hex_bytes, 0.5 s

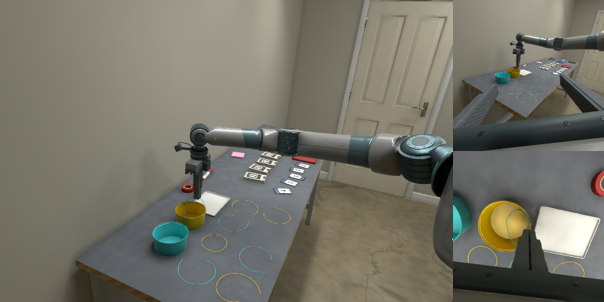R -80 590 1022, 0 100 0, 36 0 93, 1. L 109 407 276, -13 7 99, 95 -27 15, 128. Camera 685, 2 36 93, 100 -6 0

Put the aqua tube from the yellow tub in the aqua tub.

7D85893D68059D87E6F7D800800800800800800000
